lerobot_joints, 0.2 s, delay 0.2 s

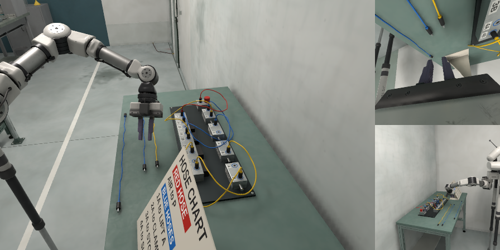R joints -62 109 108 102 31 64 -89, 689 -10 135, -20 -61 -77, 95 -30 -1, 23. Torso joints 687. Base. Camera 682 -739 648, 18 82 -55, 97 -23 -2
{"j1.pos": -61.8, "j2.pos": 109.0, "j3.pos": 107.9, "j4.pos": 101.7, "j5.pos": 31.1, "j6.pos": 64.4, "j7.pos": -88.8, "grip.pos": 21, "t1.pos": 686.7, "forward.pos": 0.0, "left.pos": 0.0, "turn_left.pos": 0.0}

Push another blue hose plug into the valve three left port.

{"j1.pos": -65.9, "j2.pos": 107.5, "j3.pos": 114.4, "j4.pos": 110.9, "j5.pos": 33.9, "j6.pos": 46.6, "j7.pos": -96.9, "grip.pos": 21, "t1.pos": 686.8, "forward.pos": 0.0, "left.pos": 0.0, "turn_left.pos": 0.0}
